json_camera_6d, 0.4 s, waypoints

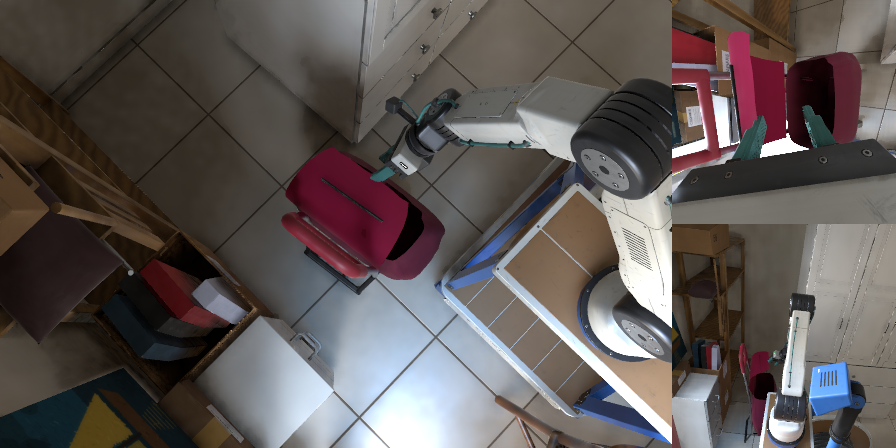R 90 -112 1388, -53 34 78, 39 -72 58, 52. Camera 2151, 0 -15 -99
{"arm": {"position": [0.090, -0.112, 1.388], "rotation": [-0.750, -0.611, -0.252, 0.389, -0.716, 0.580], "gripper": 0.052}}

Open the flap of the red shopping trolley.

{"arm": {"position": [0.084, -0.105, 1.380], "rotation": [-0.746, -0.615, -0.254, 0.407, -0.724, 0.558], "gripper": 0.052}}
